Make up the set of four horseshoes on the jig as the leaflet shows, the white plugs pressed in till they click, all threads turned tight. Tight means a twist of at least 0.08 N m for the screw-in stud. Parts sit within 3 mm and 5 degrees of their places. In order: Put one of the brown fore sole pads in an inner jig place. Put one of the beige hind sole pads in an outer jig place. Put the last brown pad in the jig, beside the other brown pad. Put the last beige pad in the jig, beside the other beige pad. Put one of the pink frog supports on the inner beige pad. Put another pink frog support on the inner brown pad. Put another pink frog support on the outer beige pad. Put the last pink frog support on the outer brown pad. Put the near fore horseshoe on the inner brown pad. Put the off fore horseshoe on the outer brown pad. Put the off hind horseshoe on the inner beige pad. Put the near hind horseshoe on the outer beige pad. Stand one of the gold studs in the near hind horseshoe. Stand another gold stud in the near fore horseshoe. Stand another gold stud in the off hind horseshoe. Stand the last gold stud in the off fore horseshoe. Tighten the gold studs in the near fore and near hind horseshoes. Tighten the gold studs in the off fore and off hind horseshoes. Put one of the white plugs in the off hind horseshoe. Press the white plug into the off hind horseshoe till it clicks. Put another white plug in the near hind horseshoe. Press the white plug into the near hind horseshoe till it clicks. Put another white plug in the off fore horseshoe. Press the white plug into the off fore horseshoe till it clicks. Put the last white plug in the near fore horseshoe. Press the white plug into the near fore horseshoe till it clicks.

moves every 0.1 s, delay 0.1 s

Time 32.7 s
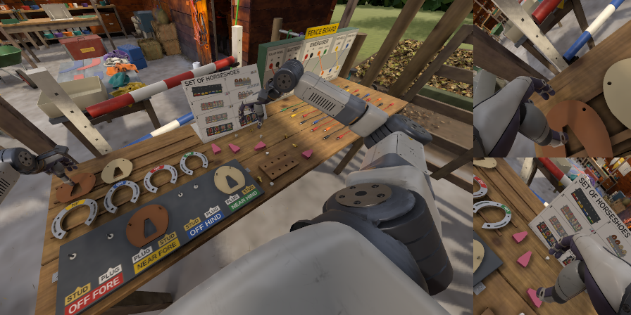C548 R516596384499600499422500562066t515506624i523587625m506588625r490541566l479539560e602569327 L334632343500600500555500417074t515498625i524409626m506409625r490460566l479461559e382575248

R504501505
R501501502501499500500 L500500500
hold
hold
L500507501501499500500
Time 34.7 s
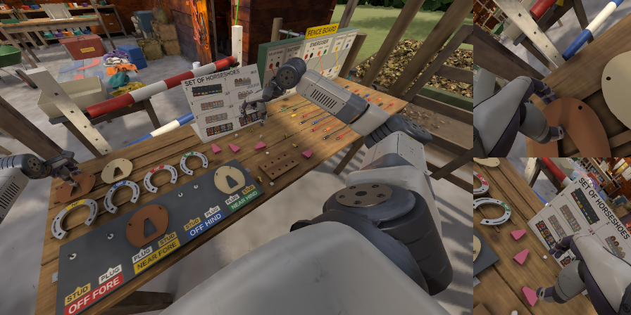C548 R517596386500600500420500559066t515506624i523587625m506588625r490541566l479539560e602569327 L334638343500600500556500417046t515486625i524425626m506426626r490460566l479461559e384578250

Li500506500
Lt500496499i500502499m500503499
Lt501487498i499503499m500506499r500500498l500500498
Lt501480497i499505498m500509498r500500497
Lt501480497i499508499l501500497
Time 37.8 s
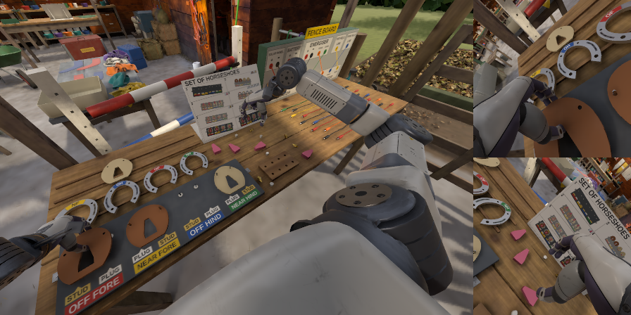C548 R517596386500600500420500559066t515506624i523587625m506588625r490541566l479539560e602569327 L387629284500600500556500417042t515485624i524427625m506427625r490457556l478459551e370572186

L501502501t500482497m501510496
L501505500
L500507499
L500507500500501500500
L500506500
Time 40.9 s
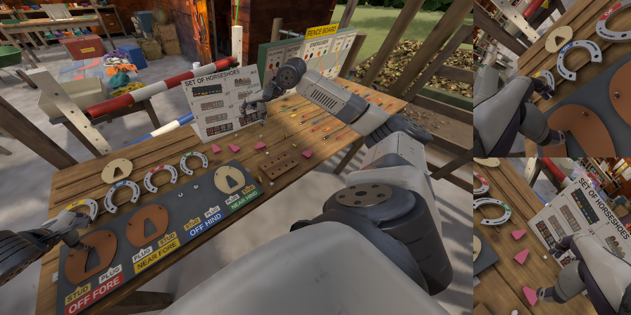C548 R517596386500600500420500559066t515506624i523587625m506588625r490541566l479539560e602569327 L386629288497600499555501416072t515496624i524409625m506409625r490459564l478461557e369573189

L483493560r500501501
L481496566r500501501l500500501e502508557
L480498567501500500500e505505558
L480499566r500500501e509503558
L480500567e513503558
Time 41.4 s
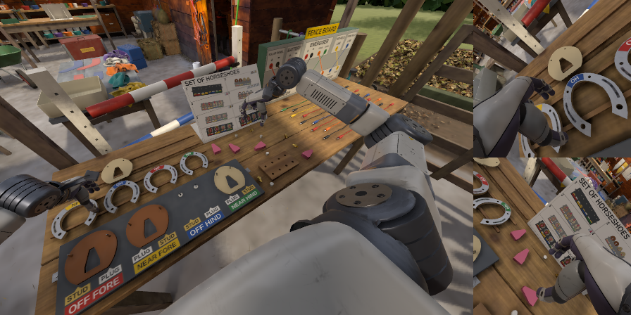C548 R517596386500600500420500559066t515506624i523587625m506588625r490541566l479539560e602569327 L378626317499600499555500417074t515497624i524409625m506409625r490460565l478461559e370577213

L481502567501499500500e518501559
L481504567
L481505564
L482507560501500500500
L485509551
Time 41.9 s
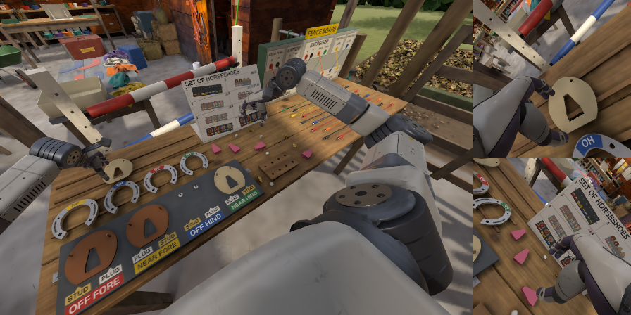C548 R517596386500600500420500559066t515506624i523587625m506588625r490541566l479539560e602569327 L369627348500600499556499417074t515497624i524409625m506409625r490459566l478461559e379578242

L487511541
L491511526
L494510514
L497506505
hold
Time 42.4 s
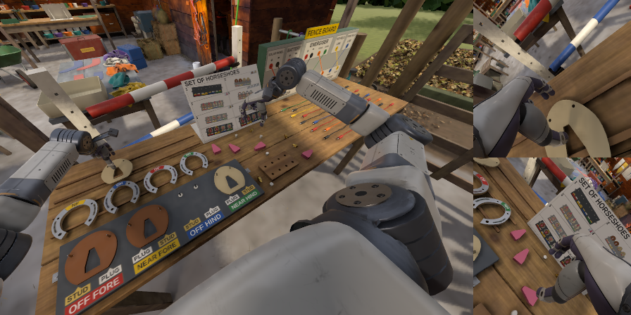C548 R517596386500600500420500559066t515506624i523587625m506588625r490541566l479539560e602569327 L364632363500600499556499417074t515497624i524409625m506409625r490459566l478461559e394577262

L499501500501499500500
hold
L500500500
hold
L500504500
L500511501500501500500
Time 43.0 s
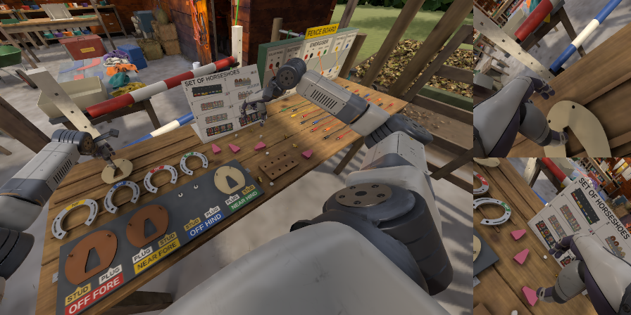C548 R517596386500600500420500559066t515506624i523587625m506588625r490541566l479539560e602569327 L364632364500600500556500417074t515497624i524409625m506409625r490459566l478461559e394577262

L500516501
L500516501t500499500i500502500m500502500
L500511501t500495500i500505500m500505500
Li500505500
Lt500495500i500505500m500505500
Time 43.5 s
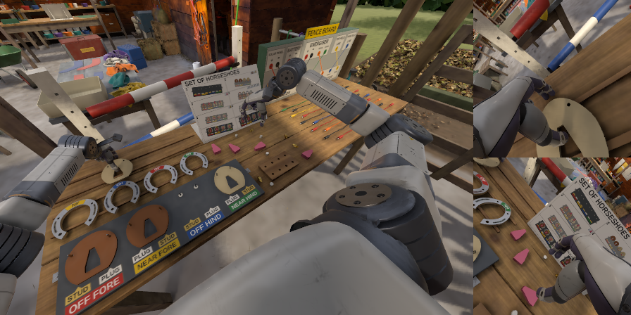C548 R517596386500600500420500559066t515506624i523587625m506588625r490541566l479539560e602569327 L364638364500600500556500417068t515495624i524412625m506412625r490459566l478461559e396579263

Lt500495500i500505500m500505500
Li500505500m500505500
Lt500496500i500505500m500505500
Lt500496500i500505500m500505500
Lt500496500i500505500m500504500
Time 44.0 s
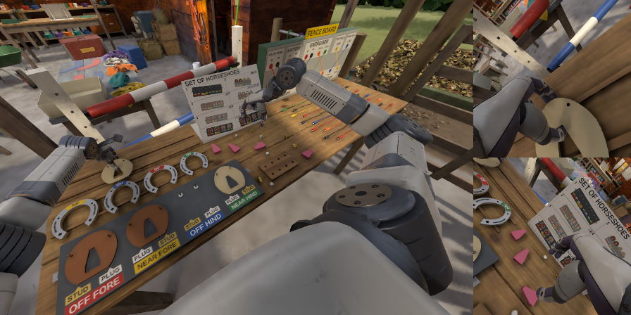C548 R517596386500600500420500559066t515506624i523587625m506588625r490541566l479539560e602569327 L364638364500600500556500417056t515489624i524419625m506418625r490459566l478461559e396579263

Lt500496500i500505500m500504500
Lt500501500i501500500m500504500
Li500499500m500504500
Lt500495500i500502500m500501500
Lt501487498i499506499m500503499r500500497l501500498
Lt501480497i499509499m500505498
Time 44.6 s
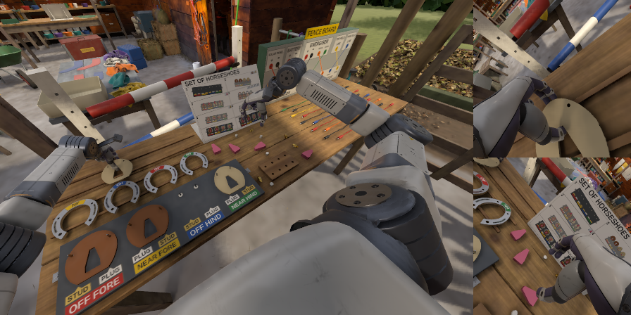C548 R517596386500600500420500559066t515506624i523587625m506588625r490541566l479539560e602569327 L364638364500600500556500417051t515488624i524422625m506424625r490459566l478461559e396579263

L500496500m500507498r500500497l501500497
L500489500t501482497i499510498m500509498r500500497
L506480498r500500497l501500498
L515475494r500500497l500500498e482492486
L530475488i499510499r500500497l500500498
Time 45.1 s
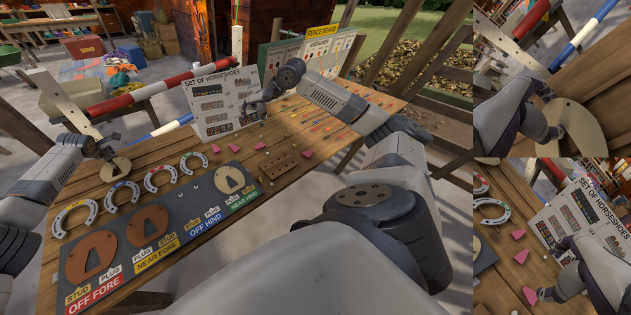C548 R517596386500600500420500559066t515506624i523587625m506588625r490541566l479539560e602569327 L364635364500600500556500417047t515485624i524423625m506423625r490460562l479461556e394578262

L546478481
L559482477r500499497l500499498
L565486474
L567490474e493503489
L568493474r499499499l500499498
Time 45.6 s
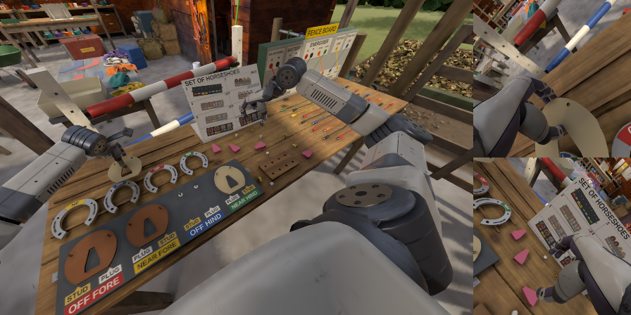C548 R517596386500600500420500559066t515506624i523587625m506588625r490541566l479539560e602569327 L386624355499600501556501417047t515485624i524423625m506423625r490459558l479460553e385578252

L568496474
L569498473
L569500474r500499499e510508509
L569501474e514509513
L568504475e518510517
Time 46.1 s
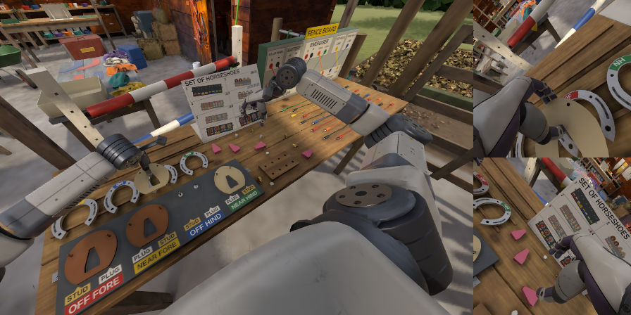C548 R517596386500600500420500559066t515506624i523587625m506588625r490541566l479539560e602569327 L419622342500600501556501417047t515485624i524423625m506423625r490458557l478459551e386581252

L566506475e522514518
L558508477e522513517
L548509481e521512515
L534511487
L521511492
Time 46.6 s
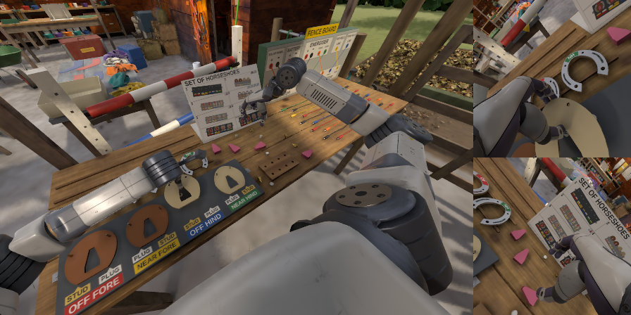C548 R517596386500600500420500559066t515506624i523587625m506588625r490541566l479539560e602569327 L449626330500600501556501417047t515485624i524423625m506423625r490458556l478459551e397588260

L510508496
L503505498
hold
hold
hold
